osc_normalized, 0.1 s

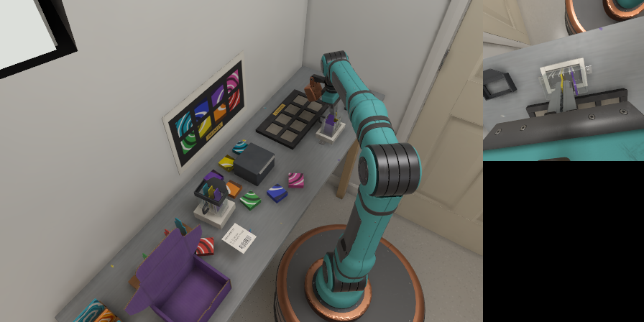R -121 -491 104, -8 12 -99, 83 56 0, 2. Base. Camera 519 373 1073, -18 -62 -77, -94 34 -5

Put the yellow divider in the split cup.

[0.000, -0.001, 0.023, 0.000, 0.000, 0.000, 1.00, 0.000, 0.000, 0.000]
